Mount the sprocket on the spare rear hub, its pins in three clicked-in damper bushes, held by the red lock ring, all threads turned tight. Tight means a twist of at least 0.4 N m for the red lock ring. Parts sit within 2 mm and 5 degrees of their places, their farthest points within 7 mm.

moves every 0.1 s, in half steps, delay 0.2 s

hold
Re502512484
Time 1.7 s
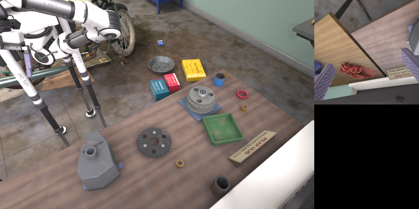C550 R385600363487591461595523522110e453594433

Re506530457
Re505544438
Re500544434
Re496540438
hold
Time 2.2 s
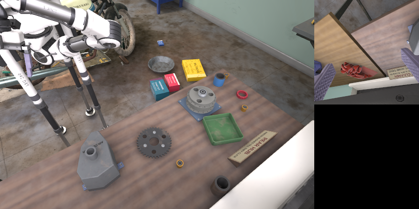C550 R385600363487591461595523521110e454602422

Re499510487
hold
hold
hold
R500500500
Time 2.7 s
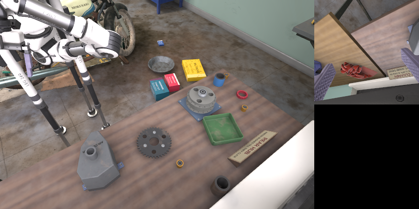C550 R385600363487591461595523521110e453605417

B501502500
B504507500
B507513500
B509518500
B512523500
B514527500
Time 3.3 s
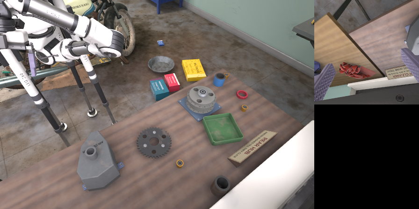C550 R391600365487591461595523522110e459605418

B516532500
B518535500
B520538500
B521540500
B522542500
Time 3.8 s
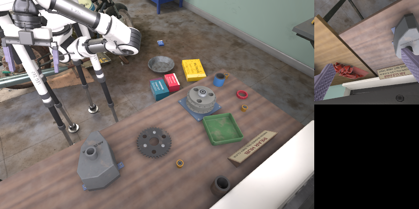C550 R411600369487591461595523522110e477605423

B522543500
B522543501
B522542501
B522541500
B521540500
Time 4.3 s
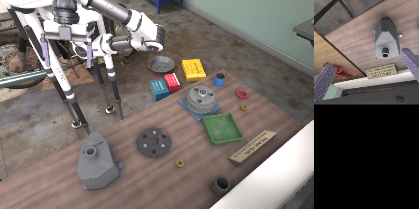C550 R434600375487591461595523522110e503605429

B519537500
B517534500
B516530500
B514526500
B511521500
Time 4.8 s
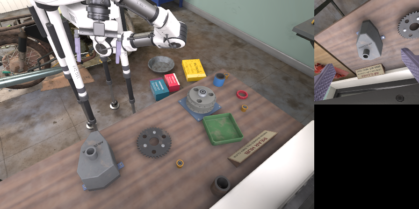C550 R455600380487591461595523522110e524605434

B508516500
B505511500
B503506500
hold
hold
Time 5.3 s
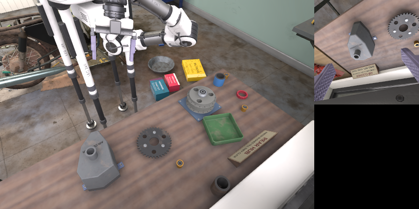C550 R464600382487591461595523522110e532605436

hold
hold
R500500500500500500460
R503502497502496501460e500492511
R507504494502490501460e501482524
R512508492504482500500e501470537
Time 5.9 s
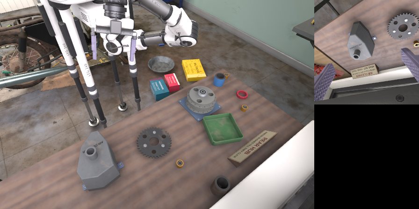C550 R464600382487591461595523522110e532605437

R518514488508474501500e498460549
R522518483509468504460e496458550
R524522482509466504463e495468535
R525524480509464504500
R525524480509464504500
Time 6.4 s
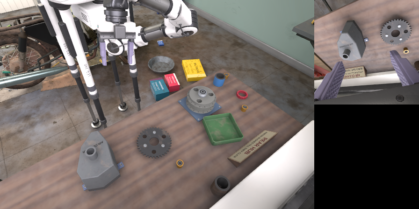C550 R469604378495594465586522546070e532596448

R524522482509464504500
R524522482509464505500
R522522481509464505500
R522524481508464507500
R522524481508464507500e500506489
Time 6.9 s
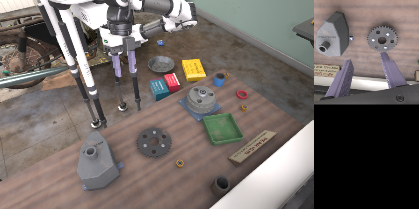C550 R475610374501596472567520572046e530592449

R524522482508464507500e501508487
R523522479506464507500
R521522480505464508500
R521524480505464508500
R522524481505464508500
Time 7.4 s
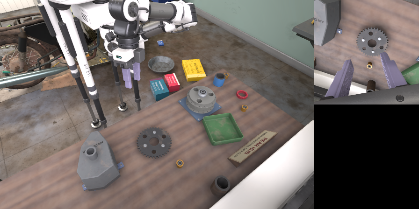C550 R481616368502598480537518591046e530592447

R522522481505464510500
R521522480503464510500
R521524478503466510500
R521524478502466511500
R521524478502464511500
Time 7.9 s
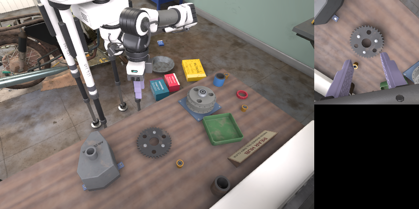C550 R487623362499599485500515599046e530593446

R521522478500464511500
R521522478500464511500
R521524478500464511500
R522524476498464510500
R522522476496464509500
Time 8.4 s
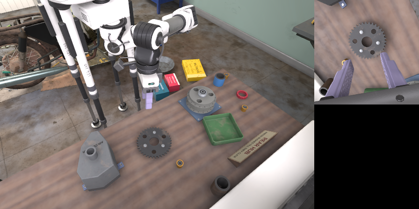C550 R493629357494599485469512594046e531595446

R522522476496464511500e513534494
R522524476496464511500e516544491
R522524476496464511500e510530495
R522522476496464509500
R522522476495464509500
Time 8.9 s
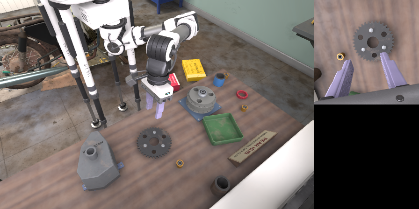C550 R499636350490597479436509576046e534602445

R525524475493464508500
R525524475493466508500
R523522475493466508500
R523522475493464508500
R525522475491464507500
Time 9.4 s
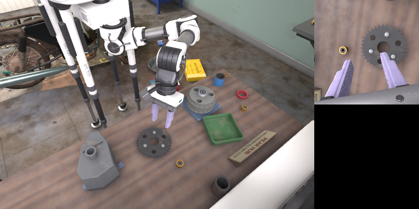C550 R505641344490595472416507553046e535604446

R527522476489464506500
R527522476489464506500
R527524476490464505500
R525524475490464505500
R525522475490464505500
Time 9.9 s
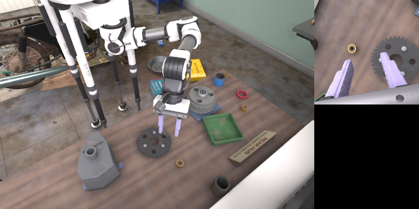C550 R511647337495592461402504522046e536606447

R527522476489464502500
R527522474489464500500
R527522474489464502500
R528522477489466502500
R527524480489468500500
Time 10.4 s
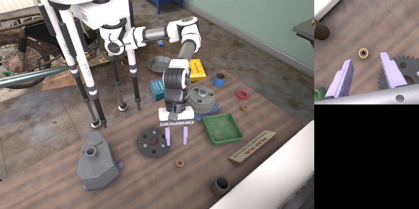C550 R518654331508588453401502488046e536607446

R522522481490472498500
R517522485493478497500
R510522491496484499500
R506520496498492499500
R503512499
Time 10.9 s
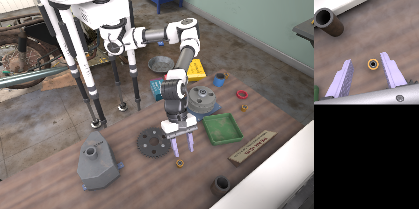C550 R524660326521583449407500463046e535607443

hold
R500500500500500500500
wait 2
R496508499
R494518498
R491532496500498500500
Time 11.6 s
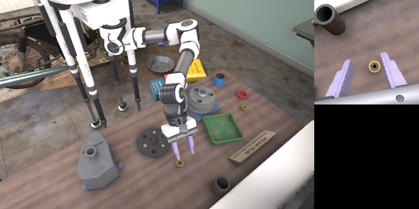C550 R525662325522583449408500461046e535608443

R491544496
R494548498
R498542499
R500530500
R500518500
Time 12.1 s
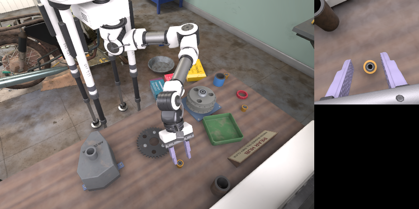C550 R523673325522583449408500460046e536613441

R500508500
hold
hold
R499510502
R499522504
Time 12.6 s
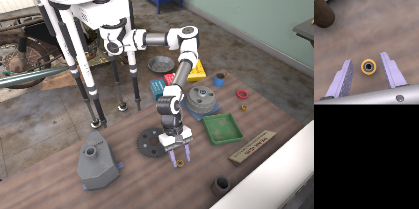C550 R523676325522583449408500460046e536614440

R501526503
R500522500
R500512500
hold
hold
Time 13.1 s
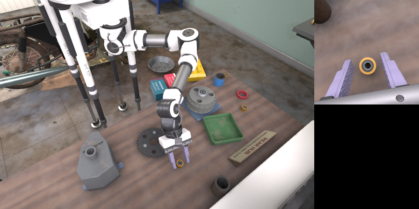C550 R523681325522583449408500460046e536617440

R500500500500502500470
hold
hold
hold
hold
hold
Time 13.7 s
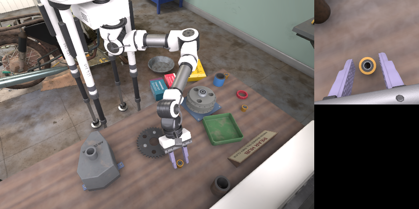C550 R523681325522583449408500461027e537617440

hold
hold
R500486500
R502472507
R512460530500502500500
R521454557499506502500
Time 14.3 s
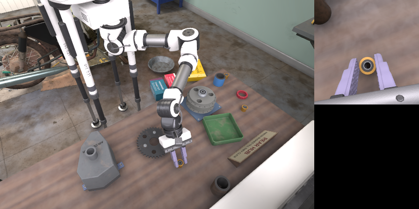C550 R523677326522583449408500461027e537616441

R529454580500510500500
R535458593500512500500
R537464598500512500500
R537464598500512500500
R536464600502514501500
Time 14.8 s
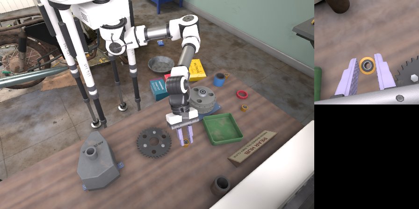C550 R531666346517583447405500469027e538611466

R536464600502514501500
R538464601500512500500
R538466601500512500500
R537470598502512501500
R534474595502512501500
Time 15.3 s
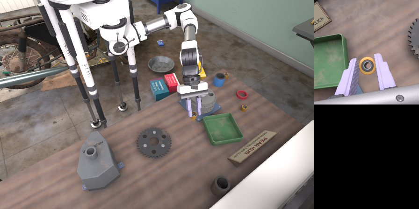C550 R541657373511583445402500480027e533611496

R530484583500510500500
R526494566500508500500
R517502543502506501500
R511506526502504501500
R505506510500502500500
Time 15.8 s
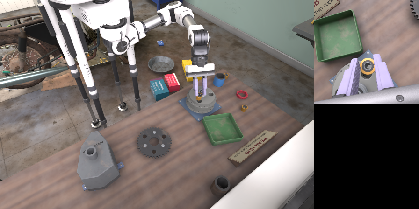C550 R548653393506583445401500488016e525617513

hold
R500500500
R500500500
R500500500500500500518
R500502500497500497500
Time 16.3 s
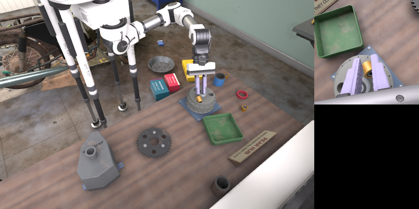C550 R549654394506583445401500489016e525618514

R499502502495498492500
R498504506489496485500
R497508507483494478500
R497510507480494473500
R497512507479494472500
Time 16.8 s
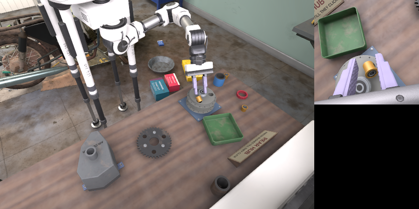C550 R548655395516577438401510486034e521621519

R495514509477494472500
R495516509479494472500
R497514507482494476500
R498510506486494482500
R499508504490496487500
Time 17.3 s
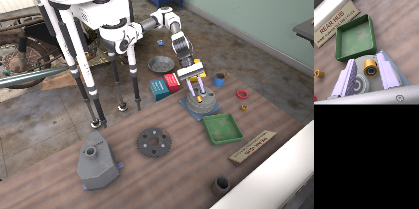C550 R547659397538556426408531476034e513633530

R499504502495498492500
hold
R500500500498500499500
hold
hold
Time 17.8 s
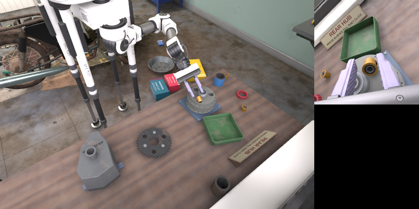C550 R547659398542551424410535474034e510640531

R502506501502502501500
R504512501502504501500
R504514500
R503514499500504500500
R503512499
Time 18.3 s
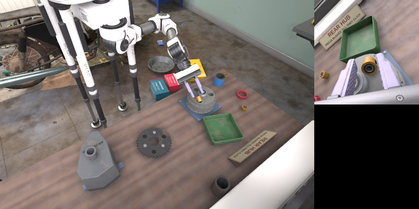C550 R547661398540551424410535475034e510640532

R502508501502504501500
hold
R500502500
hold
R500500500500500500484
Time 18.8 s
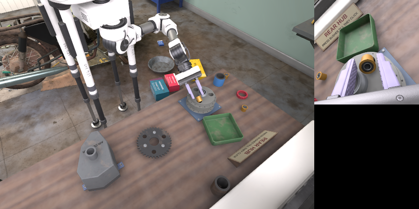C550 R548663398538552423409535478034e510640532

hold
hold
hold
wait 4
R501498498504500501500
R501496498507500503500
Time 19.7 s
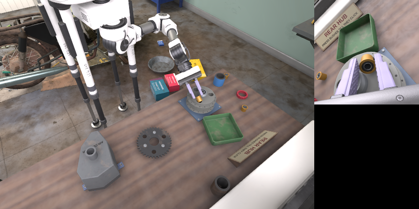C550 R548663398538552423409535478027e510640532

R501494498514500508500
R503492497522500511500
R502492494528500515500
R502490494530498516500e533408455
R501490496532498517500
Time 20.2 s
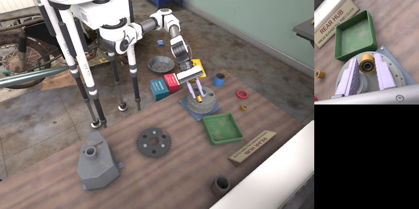C550 R548662397534563431407531483027e516626526

R501492496533500515500
R501494496532500517500
R501494496532500517500
R501496496532500517500
R501498496532500517500
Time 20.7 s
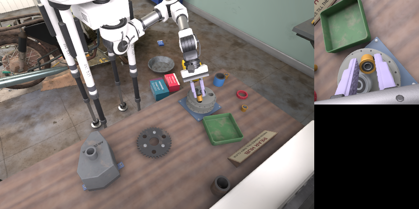C550 R549660396522587456402520490027e524607511

R501500496532498517500
R501498496531500514500e528490434
R501500496531500514500e531508437
R501502496528500515500
R501502496523498511500
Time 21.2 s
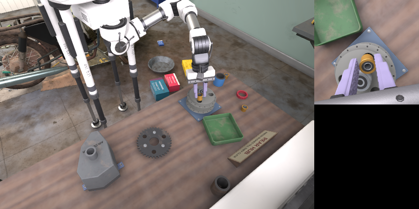C550 R549659395508598484400507494027e531602494

R501502498519498507500
R500502500513500505500
R500502500509500505500
hold
R500500500
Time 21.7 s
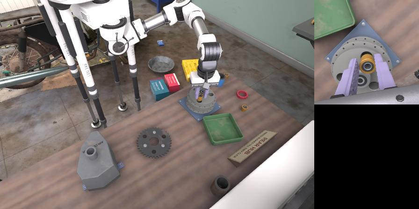C550 R549660395501600499400501494027e533601484

hold
hold
R502508501
R504516501
R504524501
R502526501
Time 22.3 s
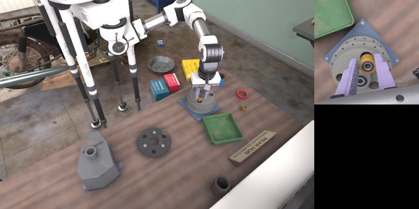C550 R550662395500600500400500494027e534602484

R500524500
R500524500
R500518500
R500514500500500500510
R500508500500500500505
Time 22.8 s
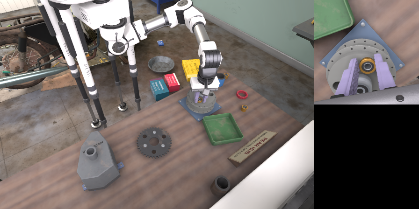C550 R550668395500600500400500494027e534604484

hold
hold
hold
hold
hold
hold
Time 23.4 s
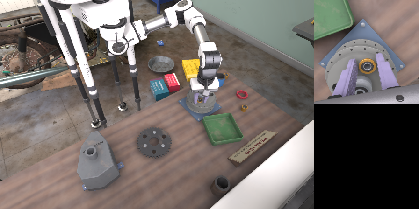C550 R550668395500600500400500494032e535605484

R501496509
R500486515
R500484511
hold
R500500500
R500500500500500500482
hold
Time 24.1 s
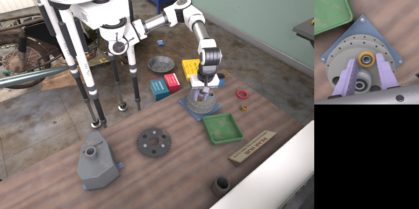C550 R550666397500600500400500494032e534603486

R500500500
hold
hold
hold
R500502500
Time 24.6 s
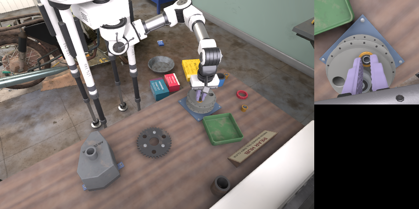C550 R550666397500600500400500494014e534603486

R500508500
R500514500
R500522500
R500530500
R500540500
R502548501
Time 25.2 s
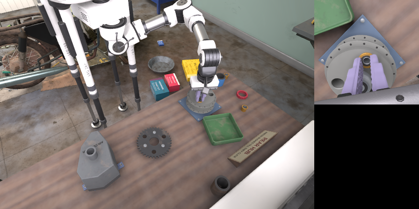C550 R550667397500600499400500494014e534604486

R502550501
hold
R502538501
R503506497
R503506497500500500500
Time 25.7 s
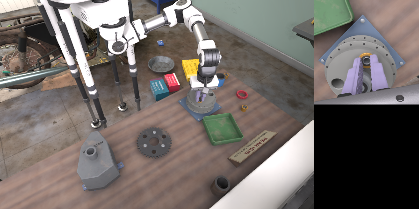C550 R550667397500600499400500494014e534604486

hold
hold
hold
R500504500
R497502501500500500519
hold
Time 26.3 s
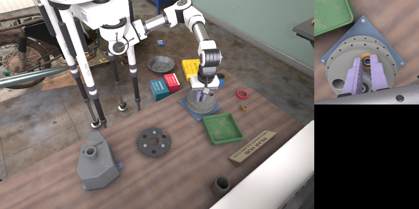C550 R550667396500600499400500494013e534604486

hold
hold
hold
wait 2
R500504500
R500508500
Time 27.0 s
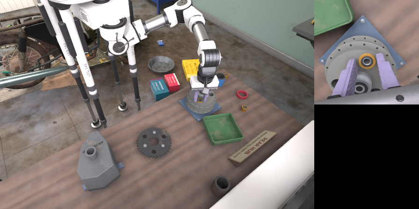C550 R550668397500600500400500494033e534604486

R500508500
R500506500500500500483
hold
hold
hold
hold
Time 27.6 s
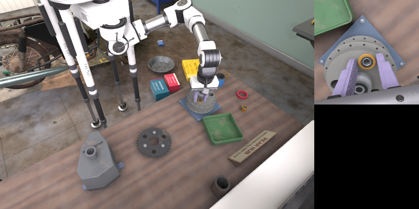C550 R550668397500600499400500494031e534604486

hold
hold
R502504501
R502502501
hold
hold
R502502501500500500510
R502502501500500500506
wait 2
R503494499
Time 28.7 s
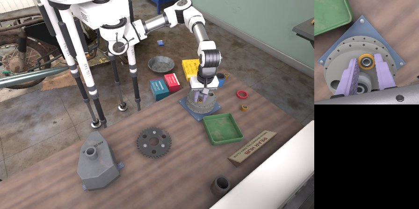C550 R550668397500600499400500494033e534604486

R503482499
R511468498496494499500
R528454500490484498500
R546454499486476497513
R556466498484470496500
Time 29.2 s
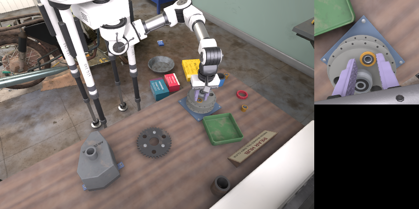C550 R552663396500600497400500491033e533602487

R563482497483468495500
R565494498481468495500
R565504498481468493500
R565512498481468493500
R567518498482468491500
